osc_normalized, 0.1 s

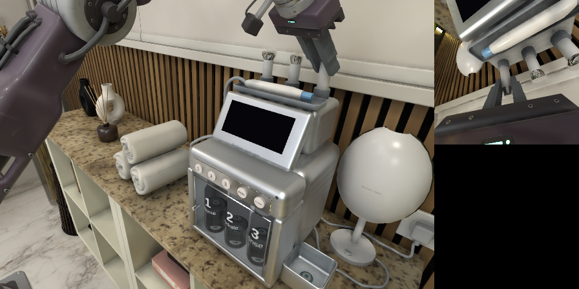R 720 -154 410, 64 -21 -73, 31 95 0, 22. Camera 202 -343 504, 65 59 -47, 68 -73 2

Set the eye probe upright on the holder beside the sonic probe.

[0.005, -0.001, -0.016, 0.006, 0.020, 0.000, 1.00]
